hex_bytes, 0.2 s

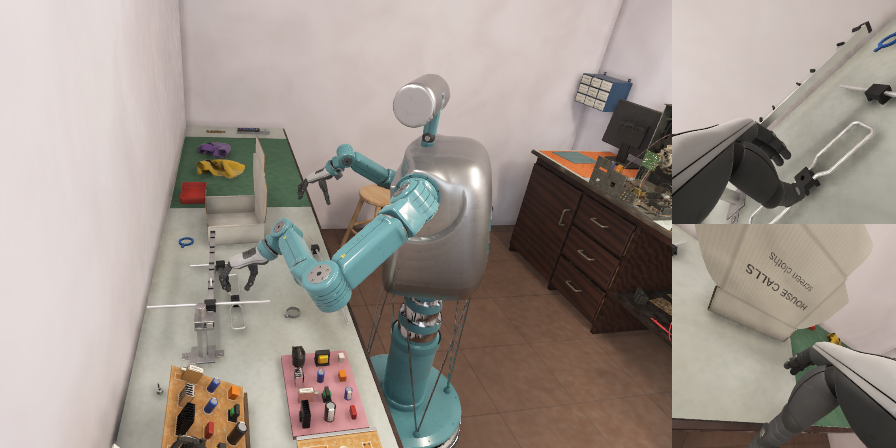R -13 783 1663, 0 100 0, -96 0 27, 96, tips 15 -12 123, 21 106 124, 4 106 125. L -210 820 1109, -15 99 -4, 96 16 25, 38, tips 15 -20 125, 21 -73 125, 4 -73 125. Base. Camera 886, 4 47 88, 100 -9 0

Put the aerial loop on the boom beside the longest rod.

80080080080080080000080080080080080080080080080080E7F58BF8017F87C09B0800800800800800800800800800800800800
